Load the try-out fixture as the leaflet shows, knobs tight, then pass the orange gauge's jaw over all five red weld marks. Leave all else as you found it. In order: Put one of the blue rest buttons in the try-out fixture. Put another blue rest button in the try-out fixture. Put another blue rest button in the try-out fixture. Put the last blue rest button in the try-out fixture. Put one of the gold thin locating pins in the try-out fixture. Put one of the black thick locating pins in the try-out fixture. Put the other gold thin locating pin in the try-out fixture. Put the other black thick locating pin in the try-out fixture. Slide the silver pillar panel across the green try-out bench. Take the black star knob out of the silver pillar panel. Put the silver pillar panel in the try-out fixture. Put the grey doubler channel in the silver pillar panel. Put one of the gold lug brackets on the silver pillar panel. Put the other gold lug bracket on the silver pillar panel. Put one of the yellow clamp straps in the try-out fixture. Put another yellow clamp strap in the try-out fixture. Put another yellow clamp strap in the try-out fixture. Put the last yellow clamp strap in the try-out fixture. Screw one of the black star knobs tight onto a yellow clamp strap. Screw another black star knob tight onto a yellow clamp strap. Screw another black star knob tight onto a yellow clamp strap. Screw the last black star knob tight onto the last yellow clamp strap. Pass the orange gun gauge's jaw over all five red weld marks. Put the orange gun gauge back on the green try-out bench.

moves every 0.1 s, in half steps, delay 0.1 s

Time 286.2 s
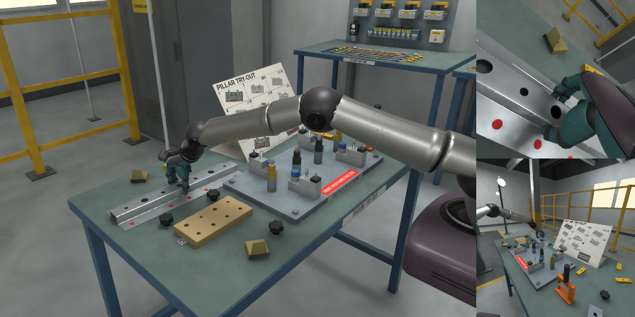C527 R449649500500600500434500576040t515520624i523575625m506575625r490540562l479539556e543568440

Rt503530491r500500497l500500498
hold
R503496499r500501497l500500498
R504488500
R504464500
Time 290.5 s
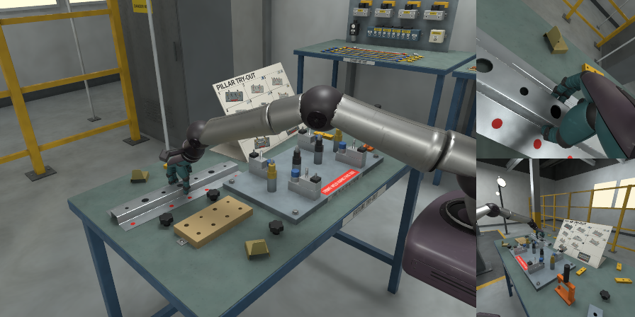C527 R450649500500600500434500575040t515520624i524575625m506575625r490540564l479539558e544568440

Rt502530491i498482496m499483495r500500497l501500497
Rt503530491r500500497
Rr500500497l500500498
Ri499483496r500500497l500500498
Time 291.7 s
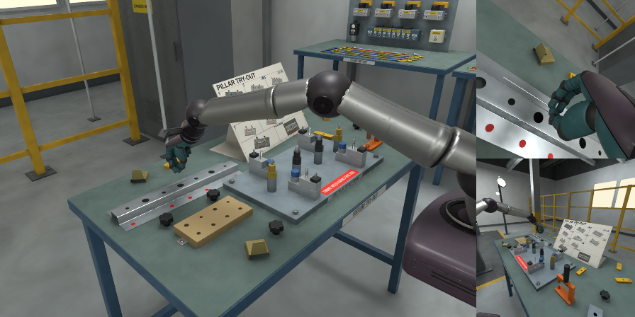C527 R451629500500600500434500575000t517549616i522558622m506558620r490542557l478541551e548557439

R536388506t498484508i501505503m501504505r500499509l501498508
R528430504t498485508i501504503m500504505
Rt498490506i501502502m500502504
Rt499500502i500498501m500497501
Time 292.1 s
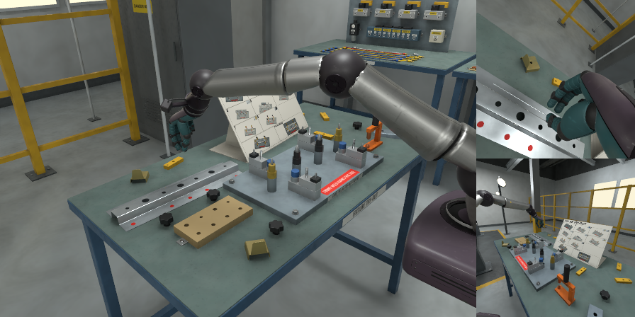C527 R455615501500600500434500575010t515535624i524561625m506560625r490540565l479539559e552549439

Rt500504500i500496500m500495500
Rt500505500i500496500m500495500
Rt500505500i500495500m500495500
R501508498t500488500i500509500m500511500
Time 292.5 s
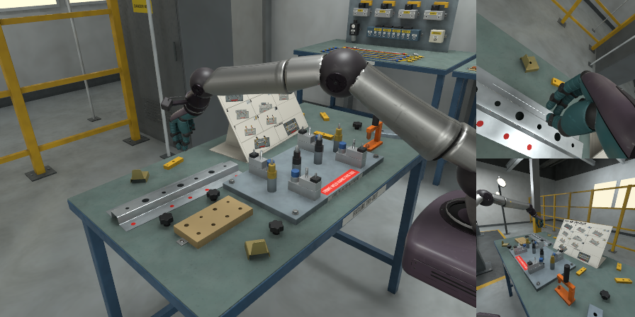C527 R455614501500600500434500575000t515541624i524556625m506553626r490541566l479539559e552549439

R496528498t500475500i500522500m500520500
R489556496t500471500i500528500m500525500
R482588495t500478500i500520500m500519500
R477604492m500514500
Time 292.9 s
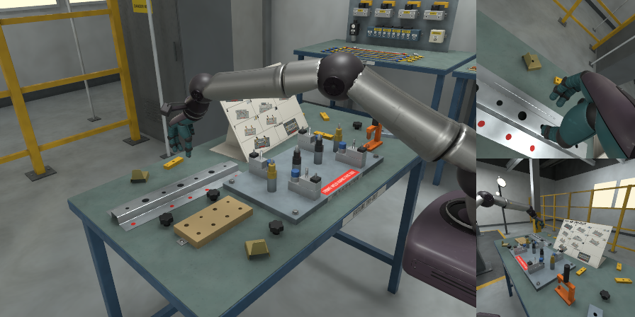C527 R453621501500600500434500575054t515512625i524583626m506579626r490541566l479539559e550552439

R479602493
R483580493
R493548496
R498522499
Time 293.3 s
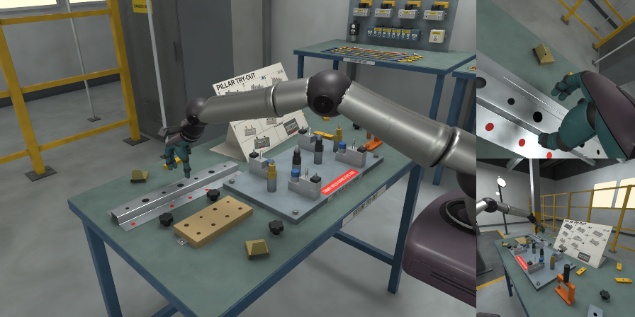C527 R450636500500600500434500575064t515507625i524586626m506586626r490541566l479539559e546561439

hold
hold
hold
hold
R503522499t500501500m500499500
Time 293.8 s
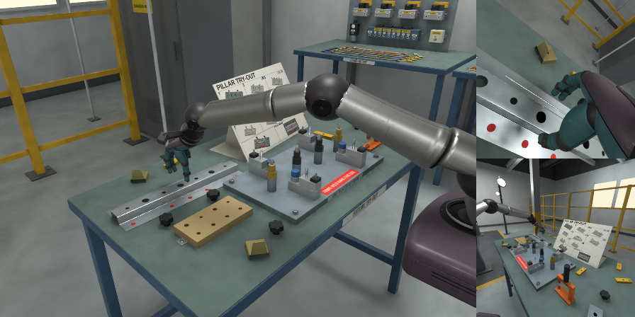C527 R450637500500600500434500575064t515507625i524586626m506586626r490541566l479539559e546561439

R503546499t500508500i500497500m500496499r500500499l500500499
R503566499t500503500m500497500r500499500l500499500
R503568499t500506500i500496500m500496500l500500499
R503552499i500496500m500496500r500500501l500500501
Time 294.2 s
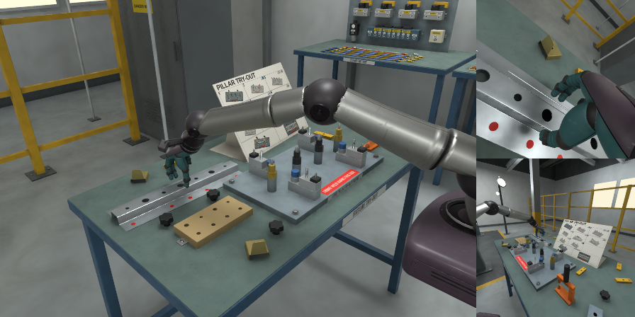C527 R450645500500600500434500575056t515512625i524583626m506583625r490540566l479539559e544565440

R503530499i500495500m500495500
Rt500503500i500495500m500495500
Rt500504500i500495500m500495500
R504500500t500504500i500495500m500495500
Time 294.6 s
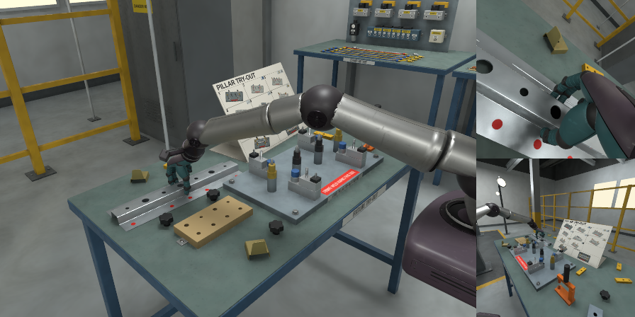C527 R450649499500600500434500575045t515517625i524577626m506577625r490540566l479539560e544567440

Rt500504500i500495500m500499500
Rt500505499i500497499m500497499
Rt501517496i499491498m500492497r500500497l500500498
Rt502528492i498486497m500486496l501500497
Rt502530491i498484496m499485495r500500497
Rt502530491i498483496m499484495r500500497l501501497
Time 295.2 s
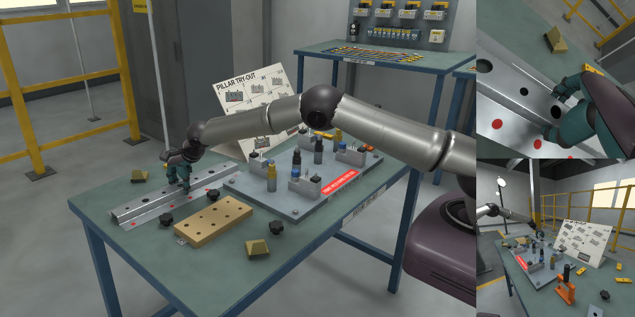C527 R450649499500600500434500575040t515520624i524575625m507575625r490540564l479539558e544567440

Rr500500497
Rt503530491r500500497l500500498
Rr500500497l500500498
hold
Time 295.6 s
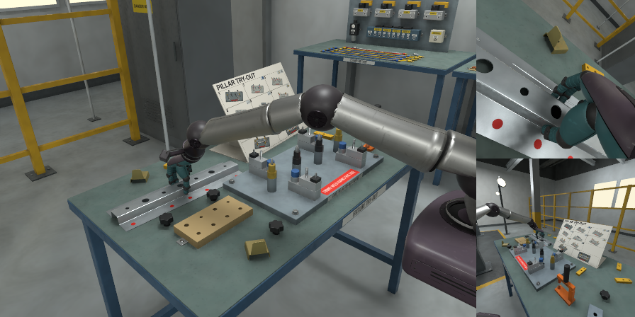C527 R450649499500600500434500575040t515520624i523575625m506575625r490540560l479540555e544567440

R502494501r500501497l500501498
R502488501
R504462500
R504428500r499501499l500501499
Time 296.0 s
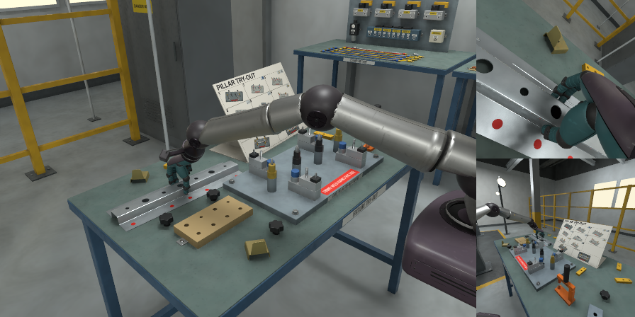C527 R450649499501600500434501575040t515520624i523575625m506575625r490541557l479541552e544567440

R508378502501500503500
R513340501
R526346503t501515495i500491499m500491499r500501499l500500499
R534358505i500493500m500493500
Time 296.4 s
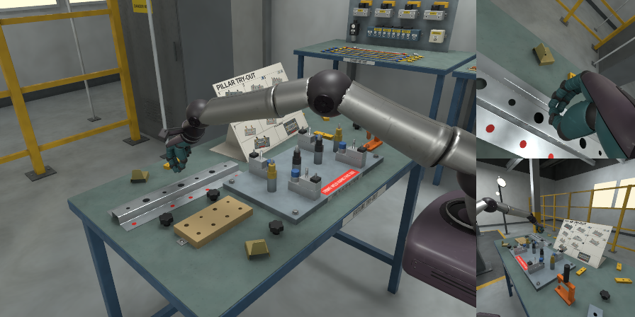C527 R451628500499600500434499575000t518549616i522559622m506559620r490542556l478542551e548556439

R536390506t497484508i502504503m501504505r500498510l501497508
R528432504t498486508i501503503m501503505r500498510
Rt498490506i501501502m501501504
Rt500501502i500497501m500496501
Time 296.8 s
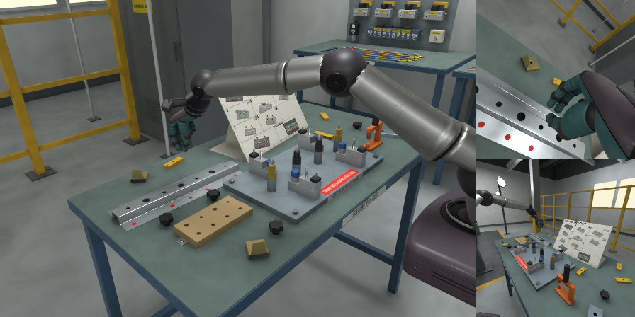C527 R455615501499600500434500575009t515536624i524561626m507559626r490540566l479539559e553548438

Rt500505500i500494500m500494500
Rt500502500i500498500m500499500
R501514498t500483500i500513500m500515500
R495538497t500473501i500525500m500523500
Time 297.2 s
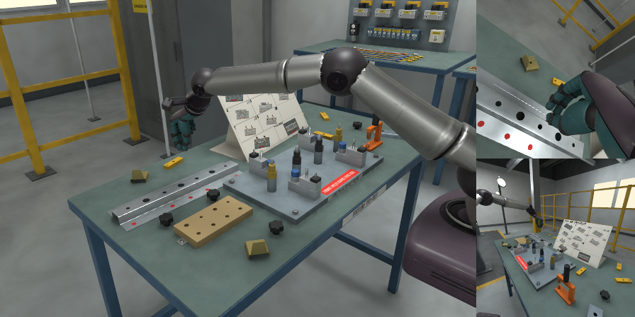C527 R455615501500600500434500575009t515536625i524560626m507559626r490540566l479539559e553548438

R486572497t500471500m500526500
R478598495t500482499i500516499m500518499
R478604495
R481596494
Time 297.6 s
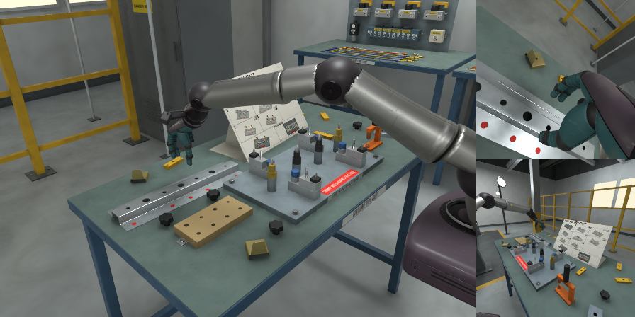C527 R452628500500600500434500575062t515508624i524585625m507586625r490540566l479539559e549555439

R488566498
R495538497
R500514500
hold
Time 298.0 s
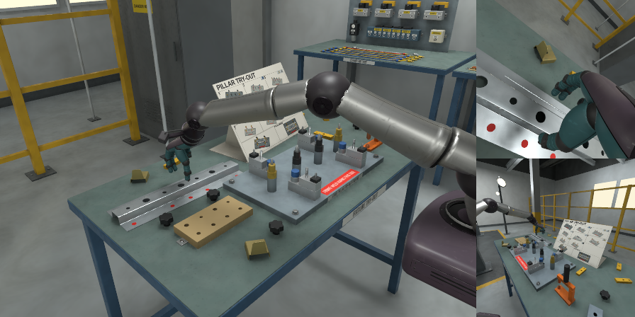C527 R450637500500600500434500575064t515507624i524586625m507587625r490540566l479539559e546561439

hold
R502524501t500504500i500497500m500498500
R502546501i500498500
R503566499t500510500i500495500m500496500r500500498l500501499
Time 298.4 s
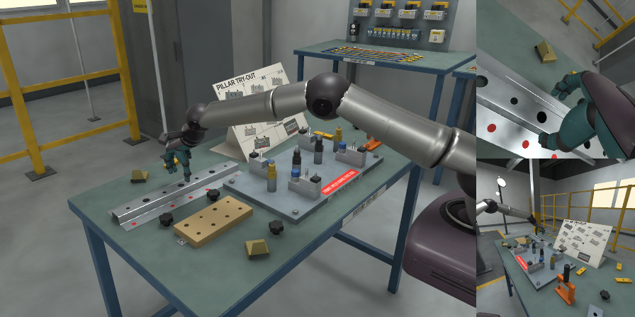C527 R450640500500600500434500575060t515510624i524584625m507585625r490540566l479539559e546562440

R503566499500500500500t500504500i500498500m500499500r501500500l500501500
R504550500t501512499i499493500m500494500r500500499l500500499
R504530500t500503500i500495500r500500501l500500501
Rt500503500i500495500
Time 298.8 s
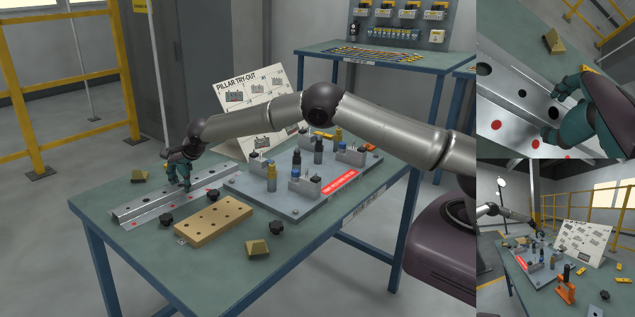C527 R450649500500600500434500575045t516518624i523578625m507580625r490540565l479539559e544566440

Rt499497500i500496500m500495500
R502502501i500499500
Ri500501500m500496500
Rt500504500i500498500m500498500
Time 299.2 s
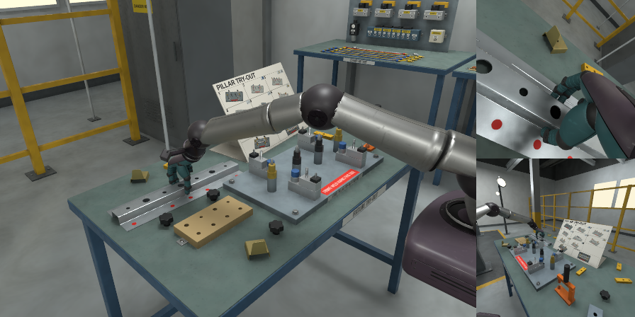C527 R450649500500600500434500575045t515516624i524576625m507576625r490540566l479539560e544567440

Rt501517498i499492499m499493499r500500498l500500498
Rt502528493i499486497m499488496r500500497l501500497
Rt503530492i499485497m499486496r500500497
Rt503531491i499483496m500484495r500500497l501501497
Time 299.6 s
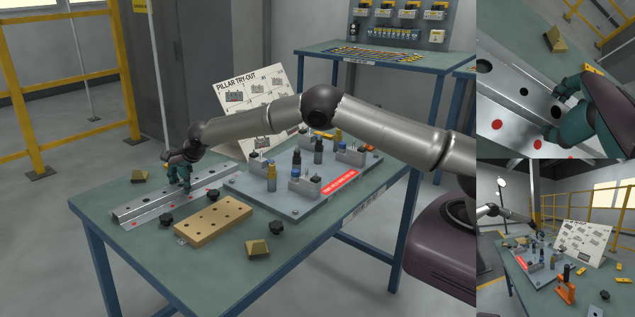C527 R450650500500600500434500575040t515519624i524575625m506575625r490540563l479539557e544567440

Rr500500497
Rr500500497l500500498
Rr500500497l500500498
hold
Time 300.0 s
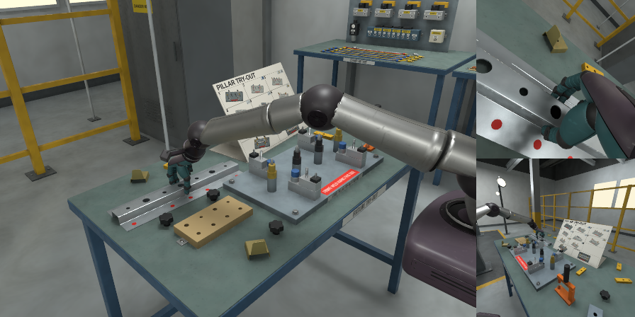C527 R450649500500600500434500575040t515519624i524574625m507574625r490540559l479540554e544567440

R503494499r500501497l500501498
R503486499
R503462499
R504428500r499501499l500501499
R508378502
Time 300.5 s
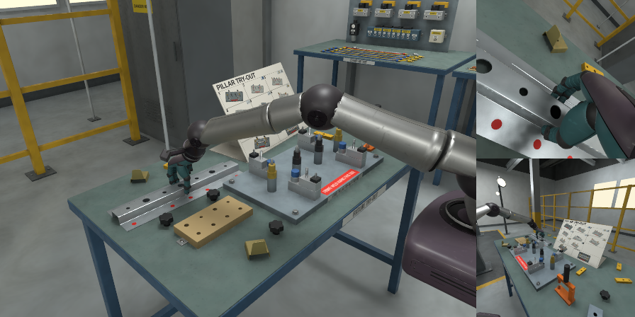C527 R451649500501600500434501575040t515519624i524574625m507574625r490541557l479541552e544565440

R515342501
R526348503t501514495i499491498m499491498r500502499l500500499
R531358506t500507499i499493500m500494500
R536390506t498484508i501505504m500504505r500498510l501497508
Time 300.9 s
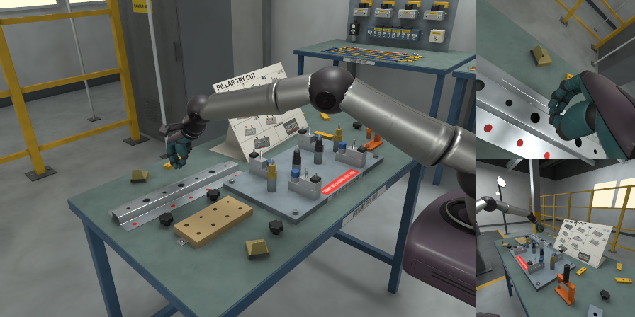C527 R452626500500600500434499575000t517549616i522558622m506557620r490543556l478542551e550553439

R528432504t498486508i501504503m501503505
Rt499491506i501500502m500501504
Rt500501502m500497501
Rt500505500i500495500m500495500
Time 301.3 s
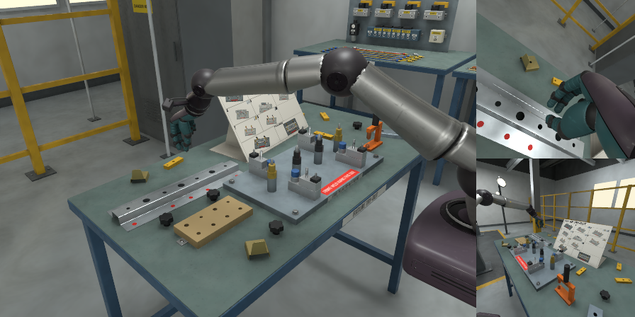C527 R456615501500600500434500575008t515536625i523560626m506559626r490540566l479539559e553548439

Rt500502500i500498500m500499500
R501514498t500484500i500513500m500514500
R495538497t500474500i500521500m500527500
R487570495t500471500i500525500
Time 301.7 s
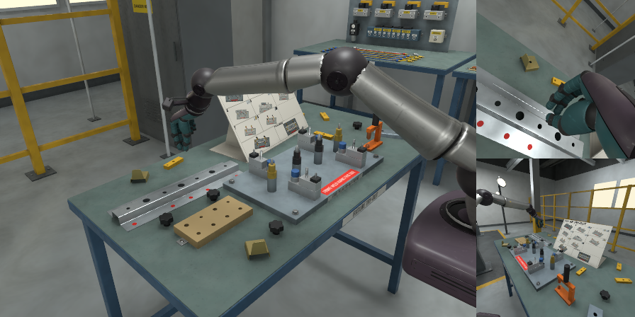C527 R456616501500600500434500575018t515531625i524564626m506564626r490540566l479539559e552549439

R478598495i500517499m500516499
R476604494
R479596493i500503500
R487566495
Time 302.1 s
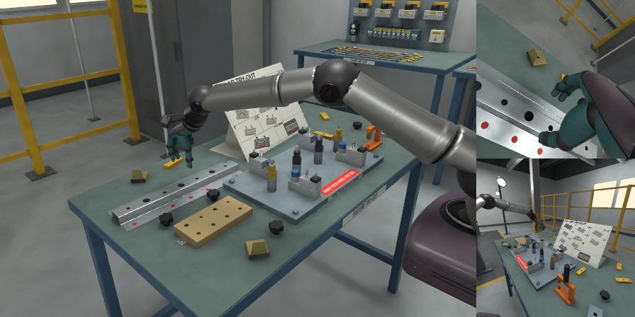C527 R452630500500600500434500575063t515508625i524585625m506585625r490540566l479539559e547558439

R495536497
hold
hold
hold
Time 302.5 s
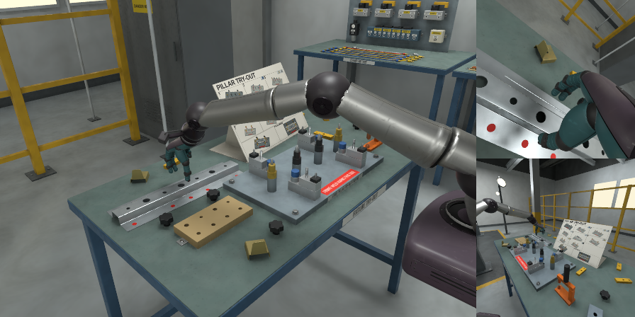C527 R451637500500600500434500575064t515507625i524586626m506586625r490540566l479539559e546561439

hold
R503522499500498500500i500501500
R502546501t500507500i500497500m500496500r500500499
R503566499t500504500m500497501r501500500
